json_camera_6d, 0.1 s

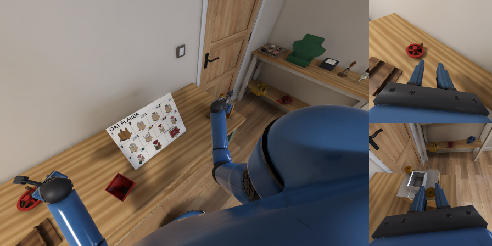R 272 -115 922, 46 -17 87, 83 43 -35, 25. L -582 250 592, -77 15 61, 33 -73 60, 33. Base. Camera 832, 0 -63 -78
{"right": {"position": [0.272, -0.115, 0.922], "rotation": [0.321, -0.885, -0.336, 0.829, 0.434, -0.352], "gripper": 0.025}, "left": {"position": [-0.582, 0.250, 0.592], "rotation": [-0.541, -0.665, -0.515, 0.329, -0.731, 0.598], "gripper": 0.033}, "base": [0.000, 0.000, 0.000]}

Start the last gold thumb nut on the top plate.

{"right": {"position": [0.272, -0.110, 0.927], "rotation": [0.321, -0.886, -0.336, 0.829, 0.434, -0.352], "gripper": 0.015}, "left": {"position": [-0.582, 0.251, 0.592], "rotation": [-0.541, -0.665, -0.515, 0.329, -0.731, 0.598], "gripper": 0.033}, "base": [0.000, 0.000, 0.000]}
